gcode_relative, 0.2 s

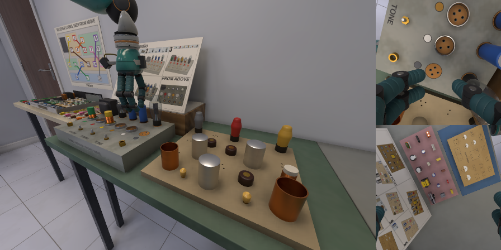R 297 -365 334, 0 1 -100, 0 100 1, 126, tips 0 -75 146, 12 74 147, -12 74 147. L 322 476 129, 0 -1 -100, 77 64 0, 31, tips 0 25 145, 12 -23 146, -12 -24 146. Base. Head 49 23. Camera 168 70 235, 61 69 -39, 75 -66 0

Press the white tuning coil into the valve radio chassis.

T2 G91 G1 X19.5 Y-49.7 Z-2.3 A0.3 B0.0 C-12.7 S31.8
